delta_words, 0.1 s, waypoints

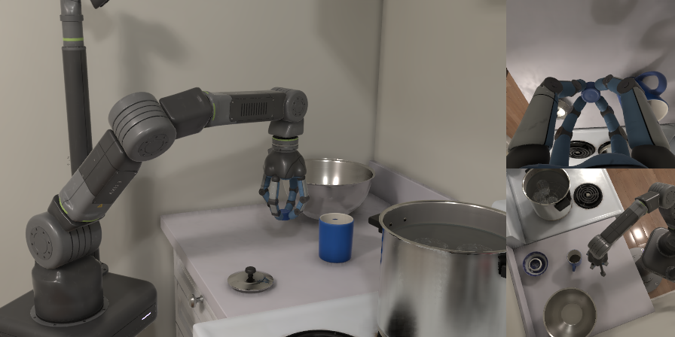R 73 499 1394, 0 100 0, 87 0 -50, 26, tips 0 -20 146, 21 -1 146, 0 21 146, -21 1 146. Camera 603, 0 27 96, 100 0 0

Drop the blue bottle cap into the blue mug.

R right 80 up 40 near 20 tipright 1 close 15t500508496i487502494m500487494r513499494
